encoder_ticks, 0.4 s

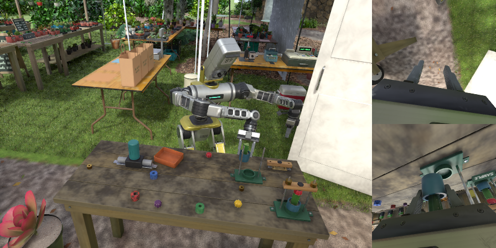R joints 100 -4 -102 82 -110 99 -59, 492 23 907, 50 -37 -79, 59 81 0, 52. L joints -25 69 36 116 77 -106 52, 300 460 853, 0 0 -100, -63 78 0, 50. Torso joints 323. Base. Camera 1367 -601 1641, -83 28 -48, 30 95 3
3191,1999,882,2986,795,3171,1381,52,1765,2835,2460,3366,2922,838,2642,50,323,0,0,2048

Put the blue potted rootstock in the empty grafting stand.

3163,1939,860,2832,772,3117,1302,50,1765,2835,2461,3366,2922,837,2642,50,323,0,0,2048
